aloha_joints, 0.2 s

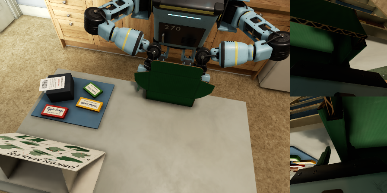R joints 122 33 -107 121 59 -82 91, 495 -136 914, 47 -10 -88, -1 99 -12, 52. L joints 125 33 -110 124 57 -75 99, 482 113 917, 49 0 -87, 1 100 0, 9. Torso joints 418. Base. Camera 1116 -37 1714, -58 -9 -81, -20 98 3
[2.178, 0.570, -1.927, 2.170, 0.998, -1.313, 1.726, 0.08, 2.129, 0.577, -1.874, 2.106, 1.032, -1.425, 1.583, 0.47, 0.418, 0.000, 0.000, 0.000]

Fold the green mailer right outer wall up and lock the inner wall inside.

[2.174, 0.581, -1.933, 2.175, 0.984, -1.310, 1.733, 0.00, 2.116, 0.556, -1.862, 2.113, 0.991, -1.425, 1.628, 0.47, 0.417, 0.000, 0.000, 0.000]
